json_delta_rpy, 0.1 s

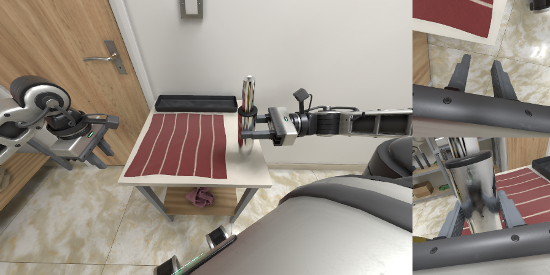R 316 -273 160, 55 82 -17, 83 -55 1, 49. L 448 122 97, 0 0 -100, -86 51 0, 33. Base. Head -28 48. Camera 110 -37 442, 59 -31 -74, -47 -88 0

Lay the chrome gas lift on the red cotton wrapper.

{"right": {"position": {"x": 17.4, "y": 2.7, "z": -4.4}, "rotation": {"roll": -4.5, "pitch": 2.8, "yaw": 1.9}, "grip": 0.35}}
